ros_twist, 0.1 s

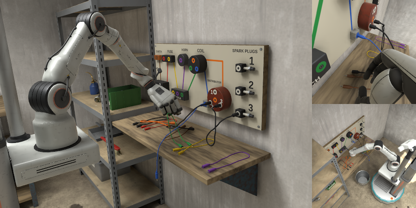R 716 173 857, 40 12 -91, 10 -99 -8, 10, tips 25 45 154, 25 90 157, 9 62 105, -14 57 93, -30 55 84. Base. Camera -118 -1049 1315, 49 83 -26, 85 -52 -7

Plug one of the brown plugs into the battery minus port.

twist: {linear: {x: 0.067, y: 0.001, z: -0.184}, angular: {x: -0.43, y: -0.04, z: 0.06}}
gripper: {position: 0.009}
thumb: {thumb_x: 0.000, thumb_y: 0.000, thumb_z: 0.000}
index: {index_x: 0.000, index_y: 0.000, index_z: 0.000}
middle: {middle_x: 0.000, middle_y: 0.000, middle_z: 0.000}
ring: {ring_x: 0.000, ring_y: 0.000, ring_z: 0.000}
little: {little_x: 0.000, little_y: 0.000, little_z: 0.000}
cmd_vel: {linear: {x: 0.000, y: 0.000}, angular: {z: 0.00}}
